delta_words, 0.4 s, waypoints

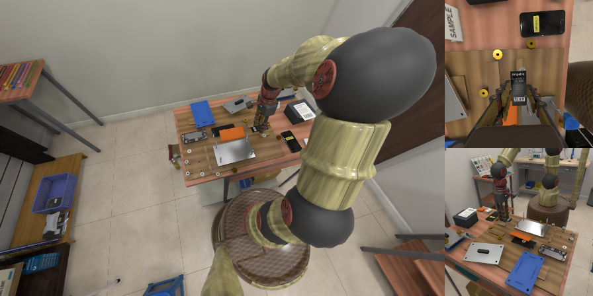R 194 665 484, 2 100 -5, 27 -5 -96, 36. Camera 761, 0 88 47, 100 0 0

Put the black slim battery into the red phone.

R left 155 up 5 near 6 tipaway 1 close 4
